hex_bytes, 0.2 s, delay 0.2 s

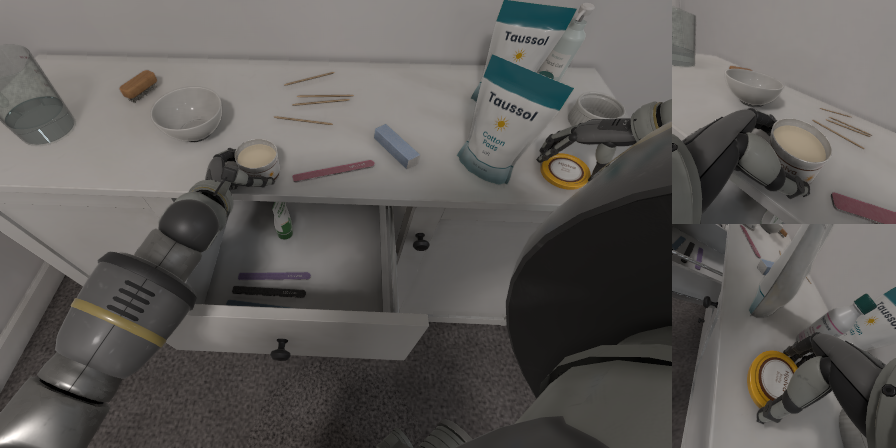R 421 448 429, 0 100 0, -75 0 66, 77, tips 13 -3 105, 18 87 105, 3 86 105, -11 81 102, -24 82 89. L -147 448 430, 61 52 60, 68 4 -73, 66, tips 13 1 105, 20 -78 106, 5 -78 105, -8 -33 54, -18 -33 49. Camera 674, 0 83 57, 100 0 0

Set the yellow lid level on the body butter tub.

7FF7FD7B78008008003BF8008008008008008008008008008008008008008008008008008008008008006088008008008008008008008008008008007F27FE7FF7EE
